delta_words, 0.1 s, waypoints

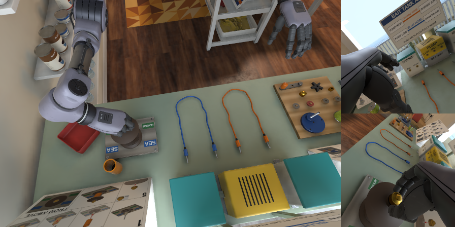R -201 589 227, -2 100 0, 100 2 0, 29, tips 15 25 124, 22 69 125, 5 69 125, -11 40 64, -27 37 58. L 358 473 462, -2 92 -39, -19 38 90, 96, tips 15 12 123, 26 -105 124, 5 -106 125, -16 -106 122, -40 -102 103. Base. Camera 740, -4 91 42, 100 4 0

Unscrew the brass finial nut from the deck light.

R right 2 away 2 cw 29 tipright 1 close 1t500500500i500501500m500500500r500499501l500500501 L down 1 tipaway 1 B500500500
